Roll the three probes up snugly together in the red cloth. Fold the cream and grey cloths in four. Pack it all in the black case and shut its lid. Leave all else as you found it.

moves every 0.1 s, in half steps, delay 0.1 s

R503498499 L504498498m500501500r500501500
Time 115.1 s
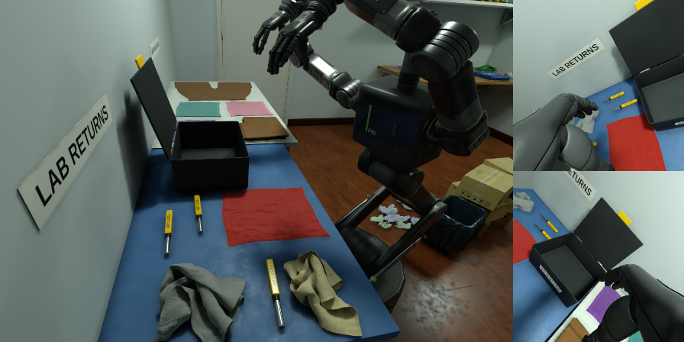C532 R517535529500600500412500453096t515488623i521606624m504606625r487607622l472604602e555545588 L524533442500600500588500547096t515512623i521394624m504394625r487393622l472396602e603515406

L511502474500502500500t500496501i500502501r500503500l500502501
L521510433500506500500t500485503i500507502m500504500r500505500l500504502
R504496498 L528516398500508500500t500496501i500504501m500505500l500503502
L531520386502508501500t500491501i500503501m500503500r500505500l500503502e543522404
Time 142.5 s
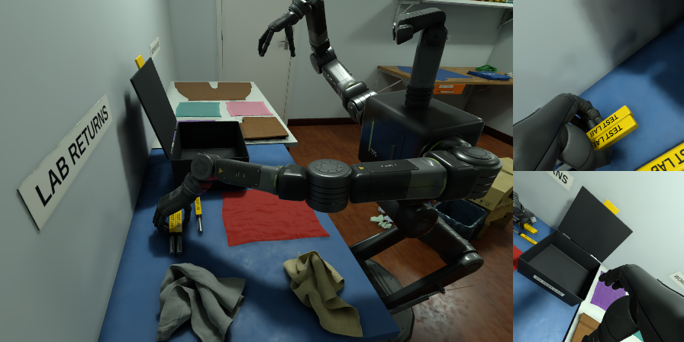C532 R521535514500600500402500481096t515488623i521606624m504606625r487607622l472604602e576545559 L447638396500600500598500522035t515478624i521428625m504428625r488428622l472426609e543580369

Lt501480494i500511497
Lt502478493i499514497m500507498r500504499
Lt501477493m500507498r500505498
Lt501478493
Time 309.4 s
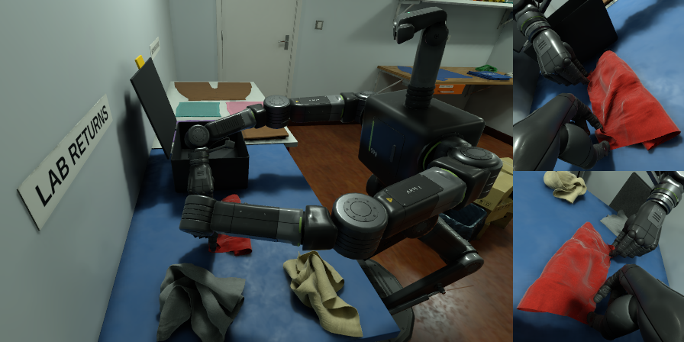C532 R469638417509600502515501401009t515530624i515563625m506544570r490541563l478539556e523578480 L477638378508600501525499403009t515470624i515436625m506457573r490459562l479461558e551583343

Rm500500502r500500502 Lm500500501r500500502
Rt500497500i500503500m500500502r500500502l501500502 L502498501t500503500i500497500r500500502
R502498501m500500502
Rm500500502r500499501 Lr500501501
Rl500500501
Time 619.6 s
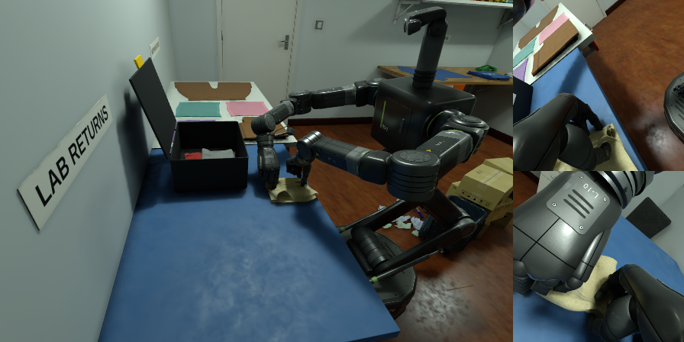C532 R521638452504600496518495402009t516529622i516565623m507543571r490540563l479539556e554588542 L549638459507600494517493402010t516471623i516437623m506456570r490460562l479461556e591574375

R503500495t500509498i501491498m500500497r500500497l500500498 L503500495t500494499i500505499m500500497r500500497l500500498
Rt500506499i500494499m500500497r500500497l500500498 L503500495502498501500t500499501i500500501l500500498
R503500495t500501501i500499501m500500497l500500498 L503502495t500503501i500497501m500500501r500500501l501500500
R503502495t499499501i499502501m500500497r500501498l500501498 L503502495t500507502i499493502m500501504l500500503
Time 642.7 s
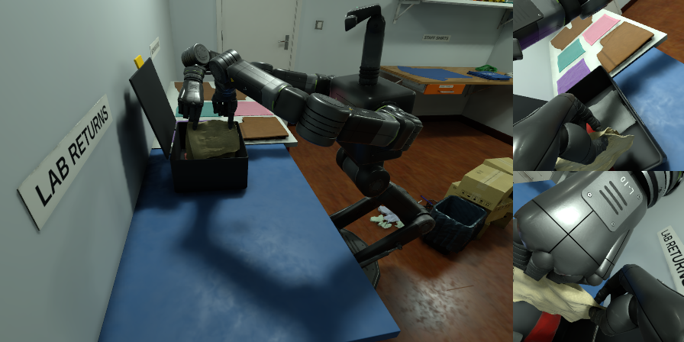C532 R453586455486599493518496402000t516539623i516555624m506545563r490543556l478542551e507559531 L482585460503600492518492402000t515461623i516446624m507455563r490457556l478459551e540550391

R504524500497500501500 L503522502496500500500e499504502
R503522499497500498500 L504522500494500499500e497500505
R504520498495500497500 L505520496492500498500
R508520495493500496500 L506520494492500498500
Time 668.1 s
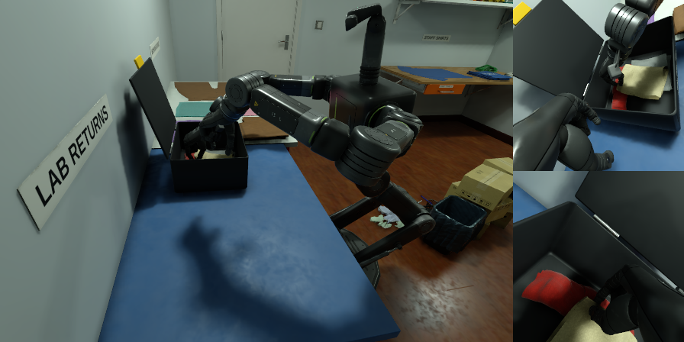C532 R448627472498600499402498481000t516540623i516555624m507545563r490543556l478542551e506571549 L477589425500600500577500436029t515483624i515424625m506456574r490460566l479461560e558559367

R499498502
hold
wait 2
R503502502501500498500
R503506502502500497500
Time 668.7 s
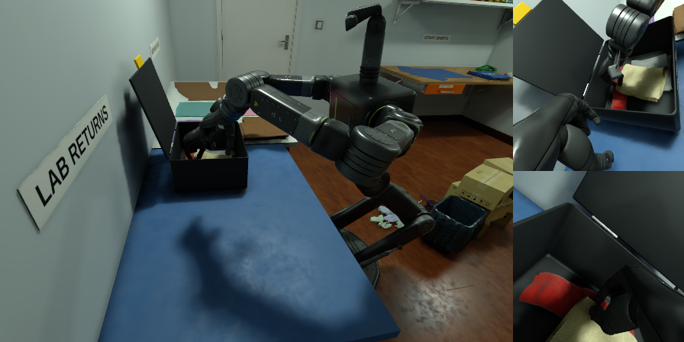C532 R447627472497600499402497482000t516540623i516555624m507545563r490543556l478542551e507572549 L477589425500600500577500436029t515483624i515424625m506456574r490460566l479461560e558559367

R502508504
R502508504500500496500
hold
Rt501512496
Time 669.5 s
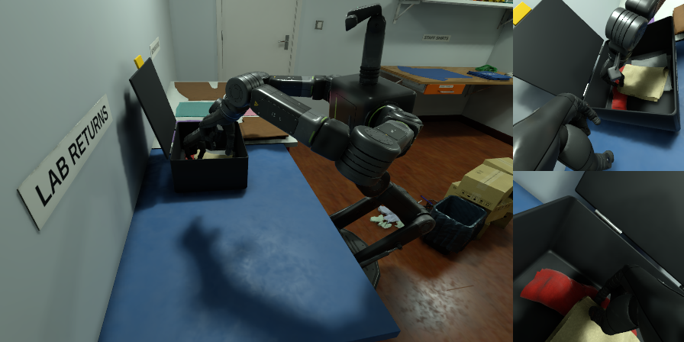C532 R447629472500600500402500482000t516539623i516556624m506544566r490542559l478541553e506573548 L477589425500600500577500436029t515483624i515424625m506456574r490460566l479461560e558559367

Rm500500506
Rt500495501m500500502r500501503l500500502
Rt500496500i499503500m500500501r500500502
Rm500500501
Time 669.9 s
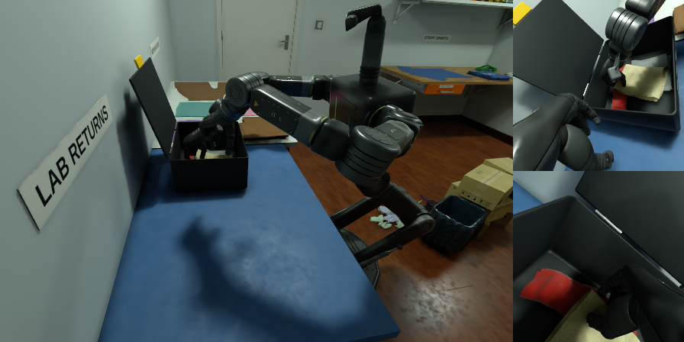C532 R447629472500600500402500482009t515530625i515564626m506543573r490540565l478540557e506573548 L477589425500600500577500436029t515483624i515424625m506456574r490460566l479461560e558559367

Rl501500501
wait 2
Rt500499500i500502500l500499501
R499498502t500497500i500503500
hold
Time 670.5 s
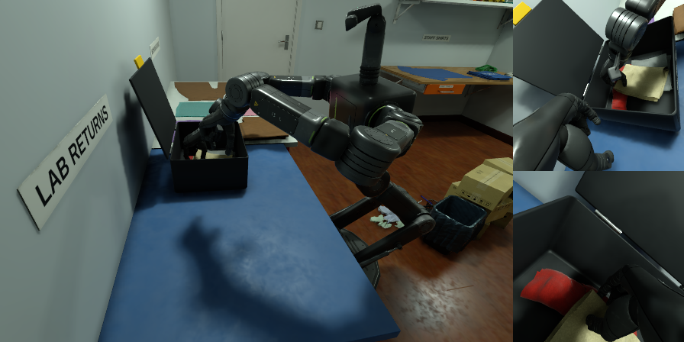C532 R447629472500600500402500482013t515527624i515567626m506544574r490540566l479539559e506573548 L477589425500600500577500436029t515483624i515424625m506456574r490460566l479461560e558559367

hold
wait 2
R502496501t500499500i500501500
R502486501
R499476502
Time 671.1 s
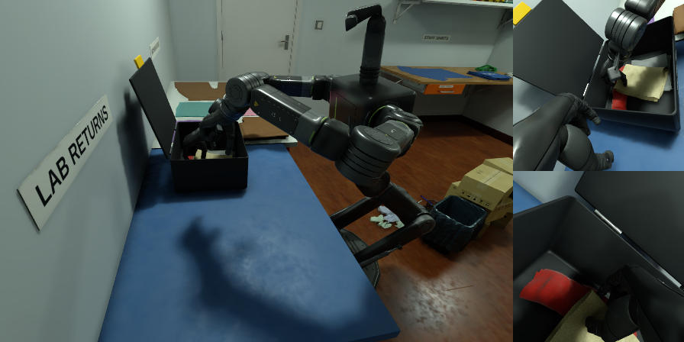C532 R447629472500600500402500482017t515524624i515569626m506544574r490540566l479539560e506573548 L477589425500600500577500436029t515483624i515424625m506456574r490460566l479461560e558559367

R497470501
R497468501
R499456502501500503500e500476500
R501446505500500504500e501470505
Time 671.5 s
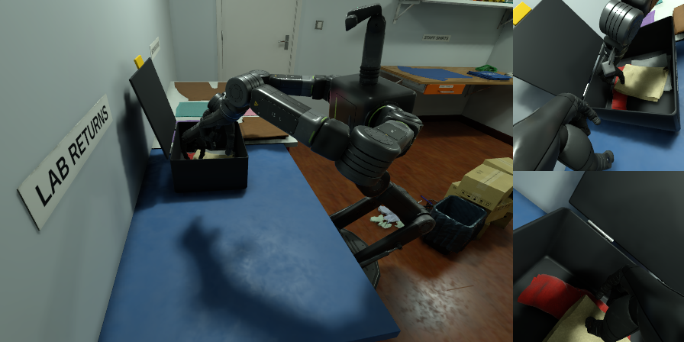C532 R447625472500600500402500482018t515524624i515570626m506544574r490540566l479539560e506571548 L477589425500600500577500436029t515483624i515424625m506456574r490460566l479461560e558559367

R505438508499500506500e503468511
R506436506499500506500
R506438506499500506500
R505442508498500508500
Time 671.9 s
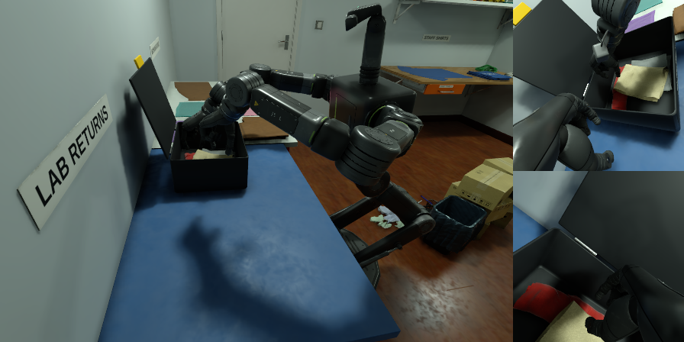C532 R447612473496600499402496482018t515524624i515570626m506544574r490540566l479539560e507565550 L478589425500600500577500436029t515483624i515424625m506456574r490460566l479461560e558558367

R504442509496500514500
R506444510496500519500
R505446512497500521500
R506446513496500523500e507476523
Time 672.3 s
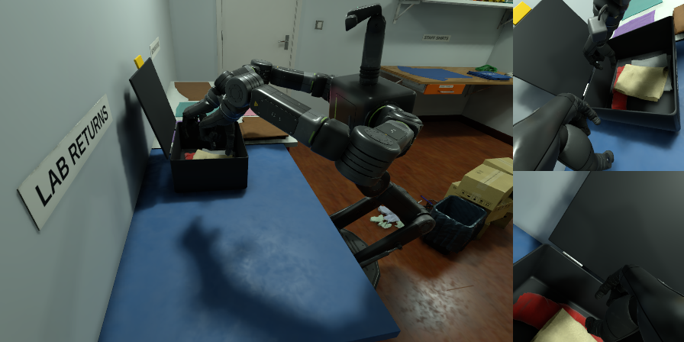C532 R447602474486599497403486482018t515524624i515570626m506544574r490540566l479539560e508560553 L477589425500600500577500436029t515483624i515424625m506456574r490460566l479461560e558559367

R506450513496500523500
R505448512496500523500
R505450512497500521500
R506450510497500521500
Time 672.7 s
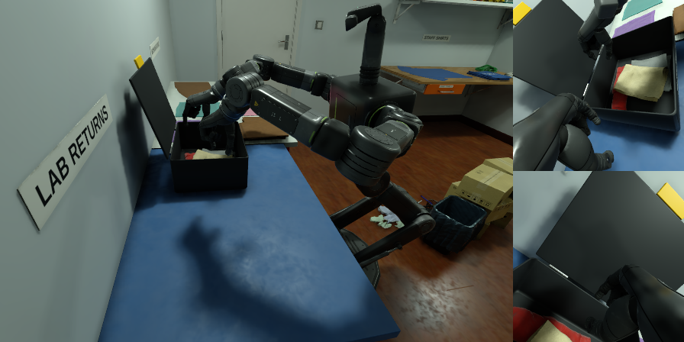C532 R447592476471596494406470483018t515524624i515570626m506544574r490540566l479539560e509556559 L477589425500600500577500436029t515483624i515424625m506456574r490460566l479461560e558559367

R505468508
R502484504499500506500
hold
hold
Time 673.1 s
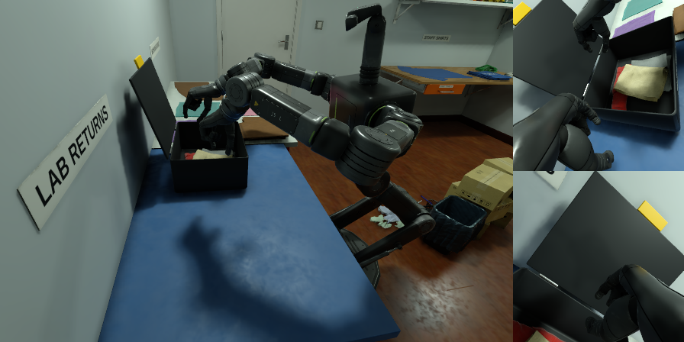C532 R447586477463593493409463483018t515524624i515570626m506544574r490540566l479539560e510555561 L477589425500600500577500436029t515483624i515424625m506456574r490460566l479461560e558559367

hold
R496468502499500506500t500498500i500502500 L509498489
R488436505496500514500e506474501 L516498477
R484412504496500519500i500502500 L521498468
R484412504498500520500 L523498469
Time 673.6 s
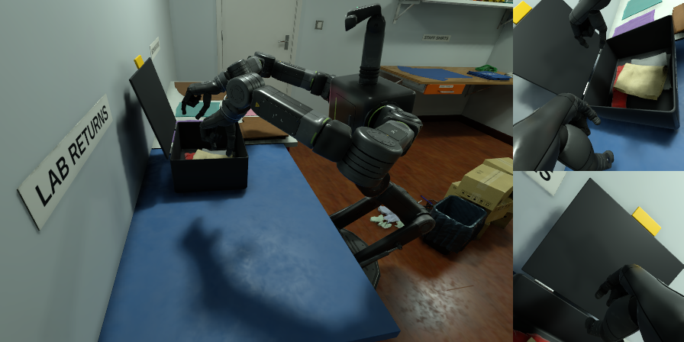C532 R446581477460591492410459484020t514523624i515571626m506544574r490540566l479539560e511553561 L478589423500600500577500436029t515483624i515424625m506456574r490460566l479461560e560559366

R482414503498500520500t501498500i500502500 L522498471
R479414504496500519500 L519498472
R474422501495500516500e503478488 L517498475
R466426498498500515500t500498500i500501500e505476484 L515498479
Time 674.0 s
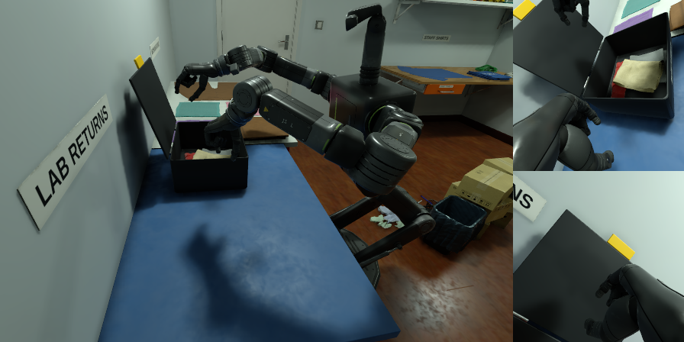C532 R441564478449585491416448485022t515521624i515573626m506544574r490540566l479539560e512548561 L482589417500600500577500436029t515483624i515424625m506456574r490460566l479461560e564560362

R462430498499500513500e502478478 L516498481
R460430497497500512500i500501500e503478476 L516496481
R460432497497500512500e498486471 L516496481
R460432497497500512500t500499500i500501500e501482470 L516498481
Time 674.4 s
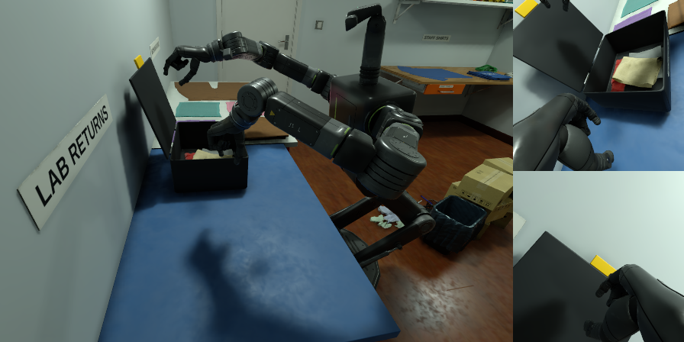C532 R435552477442581490420441485024t515519624i515574626m506544574r490540566l479539560e513543557 L485589413500600500577500436029t515483624i515424625m506456574r490460566l479461560e568561360

R462430498497500512500e499486467 L516496481
R464436497498500511500e502486469 L515500483
R477458500498500508500 L511498490
hold
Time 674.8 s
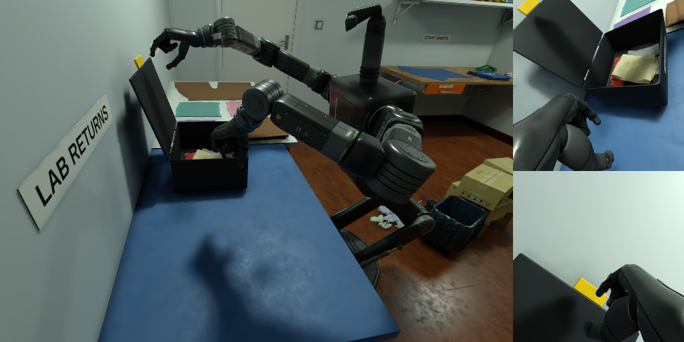C532 R425537476436576488426435486026t515519624i515575626m506544574r490540566l479539560e513540551 L488589409500600500577500436029t515483624i515424625m506456574r490460566l479461560e571562358

hold
R502498504
hold
R493498500
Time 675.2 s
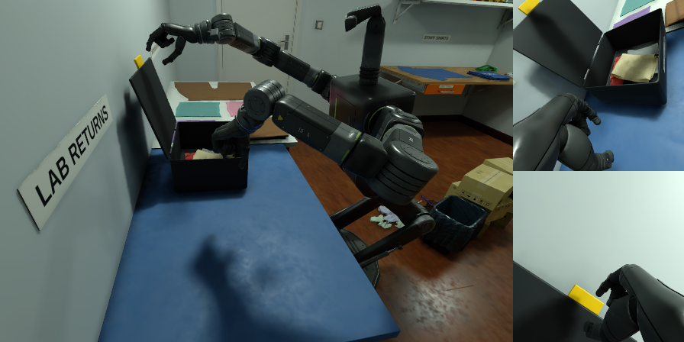C532 R424535476434574488427433487026t515519624i515575626m506544574r490540566l479539560e513539550 L488589408500600500577500436029t515483624i515424625m506456574r490460566l479461560e572562358

R478500498
R464500495
R459500494
R463500496
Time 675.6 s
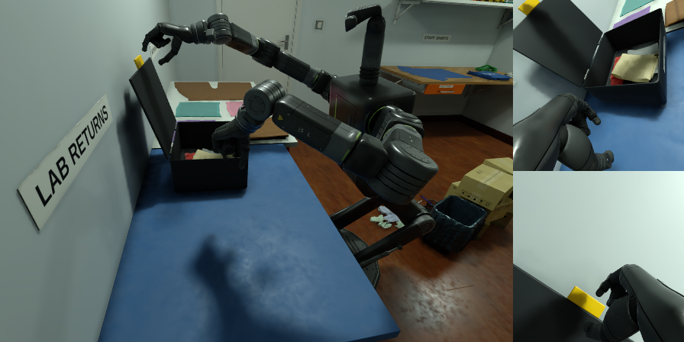C532 R420535475434575488427433487026t515519624i515575626m506544574r490540566l479539560e512540547 L488589408500600500577500436029t515483624i515424625m506456574r490460566l479461560e572562358

R470504499
R479504499
R481504500
R486510501
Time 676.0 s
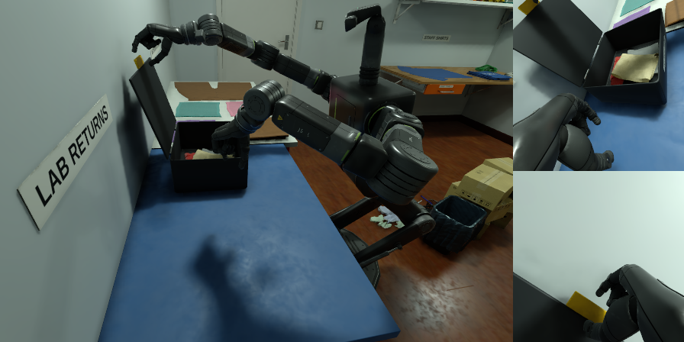C532 R414536474435575488427433487026t515519624i515575626m506544574r490540566l479539560e511542541 L488589408500600500577500436029t515483624i515424625m506456574r490460566l479461560e572562358

R492520502
R499526502
R502526504e496506507
R507524504
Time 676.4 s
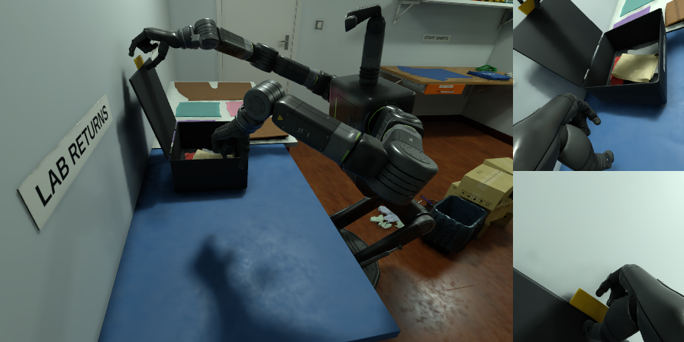C532 R411540473434574488427433487026t515519624i515575626m506544574r490540566l479539560e511544540 L488589408500600500577500436029t515483624i515424625m506456574r490460566l479461560e572562358

R509522505
R508520502
hold
Ri500498499
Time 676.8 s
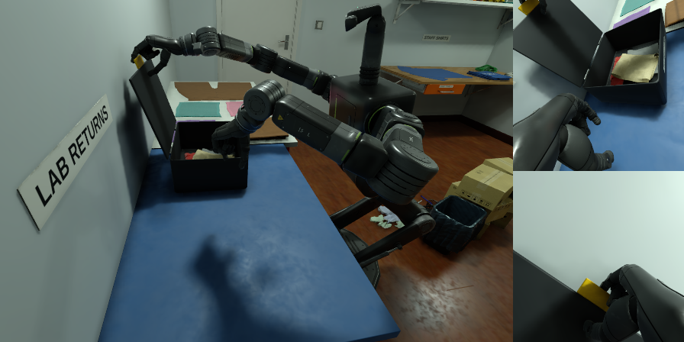C532 R412544474434574488427433487027t515519624i515577626m506544574r490540566l479539560e510545543 L488589408500600500577500436029t515483624i515424625m506456574r490460566l479461560e572562358

hold
Ri500496499
Ri500496500
R509496505i500496500
R519490507t500502500i500499500
R532486509t500505500i501495500r500500499
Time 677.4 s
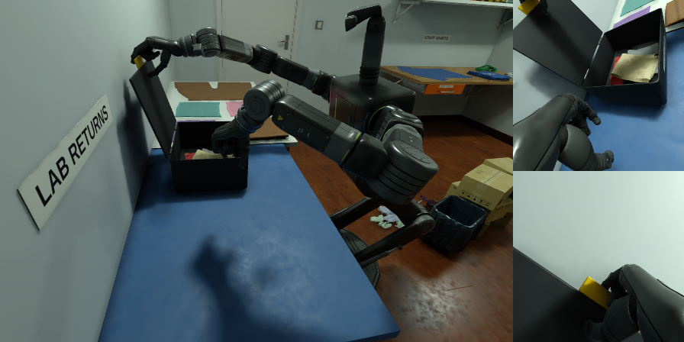C532 R412545474434574488427433487027t515518624i515578625m506544574r490540566l479539560e510545543 L488589408500600500577500436029t515483624i515424625m506456574r490460566l479461560e572562358

R541482510501500503500t500510498i501490499m500500497r500500497l501501498
R545482510t501514497i502486498l501500497
R547484511499500502500t501509498i501490498m500500497r500500497l501500497
R551486512499500502500t501507498i501492498m500500497r500500497l501500497
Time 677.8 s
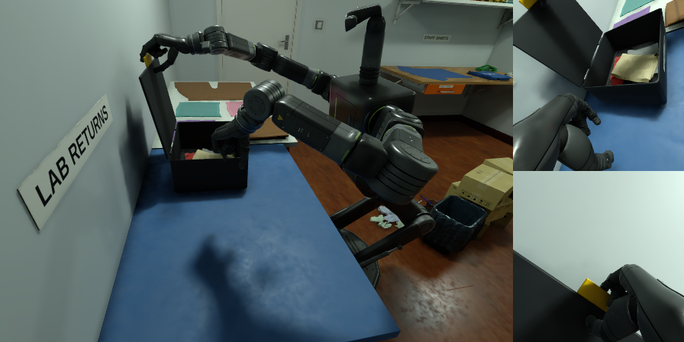C532 R419542475433574488428432487013t515528623i516569624m506544572r490540564l479539558e511544549 L488589408500600500577500436029t515483624i515424625m506456574r490460566l479461560e572562358

R556488512498500503500t500505499i500494499m500500497r500500497e509490536
R560490512i500496499m500500497r500500497l500500498e510488534
R562494513t500509498i500491498m500500497r500500497l500500498e513490538
R562498513501500503500t501509498i501492498m500500497l500500498
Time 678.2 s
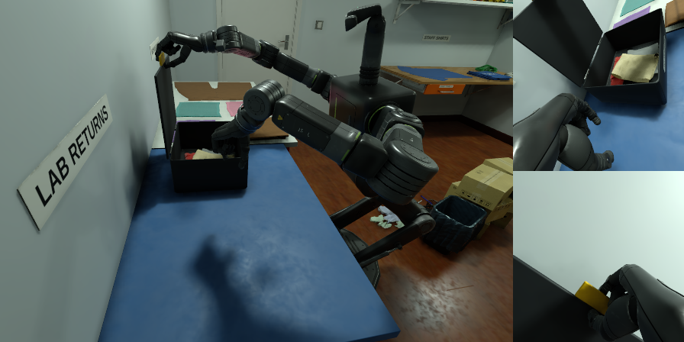C532 R429540477432572488429431487003t516534622i516562623m507544568r490540560l479539555e513542556 L488589408500600500577500436029t515483624i515424625m506456574r490460566l479461560e572562358

R560500512i501492498m500500497r500501498l500501498
R560504512500500504500t500508498i501492498m500501497
R562506513t500508498i501492498r500501499l500501499
R562508513498500503500t500509498i501492498r500501499l500501499e510498529
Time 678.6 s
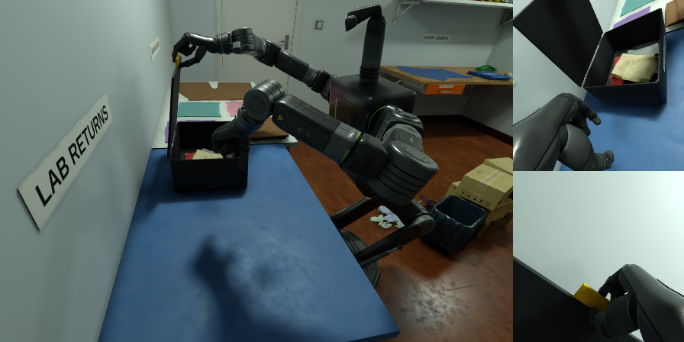C532 R440541479431571488430430487000t516538622i516559623m507544564r490540558l479540552e515542563 L488589408500600500577500436029t515483624i515424625m506456574r490460566l479461560e572562358

R557510513499500502500i501491498m500501499
R539506509t500509497r499501499l500501499
Rt501507498i501493498r499501499
R502498504500500500500t500504499i500497499
